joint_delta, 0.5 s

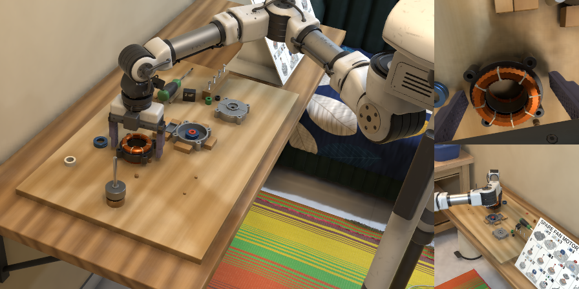R joints 24 98 -98 97 -83 81 -41, 725 209 45, 0 -1 -100, -92 -39 0, 100. Torso joints 617. Base. Camera -33 1008 898, 44 -66 -60, -79 -61 9

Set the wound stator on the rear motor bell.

R500500500501500499500453 B500500500
